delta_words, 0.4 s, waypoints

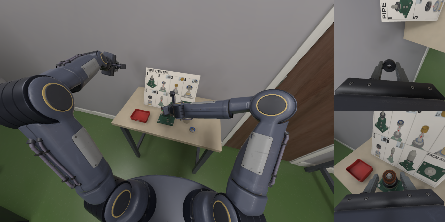R 2 539 510, -28 65 71, 93 0 37, 60. L -309 327 654, -5 53 84, -26 81 -53, 34. Base. Head 7 48. Camera 691, 0 75 66, 100 0 0

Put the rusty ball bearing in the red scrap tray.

R left 3 down 7 away 8 tipaway 0 L right 0 close 12 B500500500
